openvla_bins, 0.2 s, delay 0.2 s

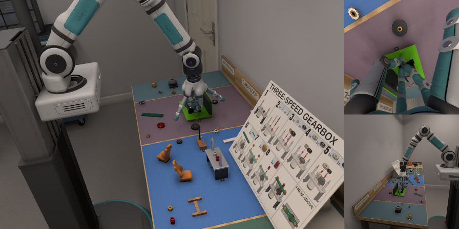R 105 -35 1282, 11 74 67, -42 -57 70, 11, tips 0 -14 147, 113 -37 129, 7 10 146, -8 11 147, -113 -37 129. Base. Camera 709, -11 -85 -52

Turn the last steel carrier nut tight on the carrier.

128 130 129 135 169 165 0 128 128 128 128 128 128 129 129 128 130 126 129 128 128 128 128 128 128
